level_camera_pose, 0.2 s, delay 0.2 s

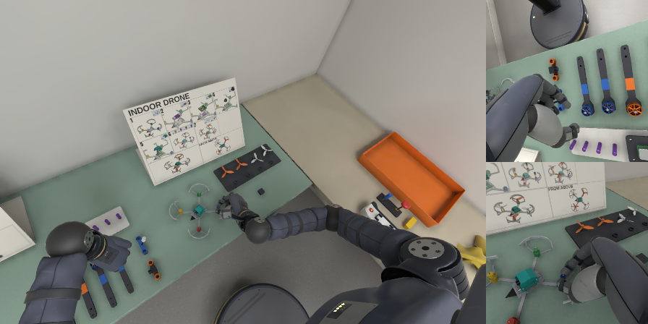R 45 806 328, -55 83 9, 13 -2 99, 0, tips 16 37 124, 17 57 125, 7 45 63, -10 43 56, -22 42 51. L -260 723 146, -44 82 37, -77 -55 31, 16, tips 15 -25 124, 15 -69 126, 7 -43 74, -10 -40 66, -21 -39 59. Base. Camera 845, 14 83 55, 99 -16 0
R511701332445583509513498599000t500500500i500500500m500500500r500500500l500500500 L435681287456582537423445531016t500500500i500500500m500500500r500500500l500500500 B500500500

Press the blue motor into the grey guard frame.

R511704332t501508497i501492497 L435681287456582537423445531015
